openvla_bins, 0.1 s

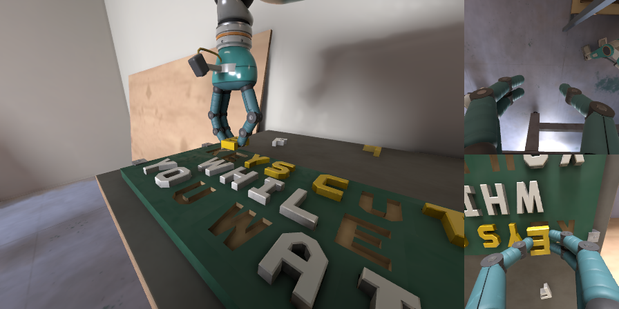R 4 -36 309, 0 94 33, -72 -23 65, 23, tips 0 -21 145, 12 18 147, -12 19 147. L -547 -112 245, 0 94 35, 70 25 -67, 56, tips 0 37 145, 12 -35 147, -12 -36 146. Base. Camera 131, 0 -94 -34

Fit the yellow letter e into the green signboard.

128 129 128 129 129 129 17 128 128 128 128 128 128 128 128 128 128 128 128 128 128 128 113 128 128 128 128 128 128 128 128 128 128 128 128
